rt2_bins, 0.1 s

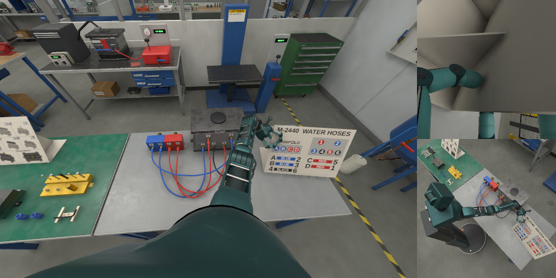R 650 -257 177, -17 -84 -51, -87 -12 48, 5, tips 0 -15 137, 8 5 137, -8 5 137. Base. Camera 104 17 800, 61 14 -78, 22 -98 0

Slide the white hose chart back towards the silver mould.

0 128 128 128 128 128 128 255 128 133 123 119 123 119 137 123 119 128 128 128
